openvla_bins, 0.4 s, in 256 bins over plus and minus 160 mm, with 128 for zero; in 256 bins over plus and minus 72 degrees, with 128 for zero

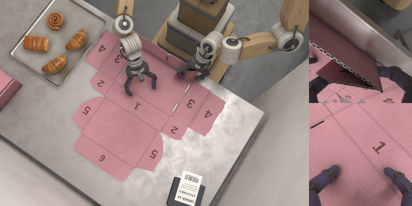R -50 -55 1386, 16 68 71, -96 29 -6, 83, tips 0 -48 146, 0 52 146. L 142 -102 1379, -27 47 84, 96 2 29, 46, tips 0 33 131, 0 -29 131. Base. Camera 1360, -1 -22 -98

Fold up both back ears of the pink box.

128 128 128 128 128 128 160 128 126 128 128 127 129 159 147 112 147 95 69 107 128 130 129 128 126 129 128 128 128
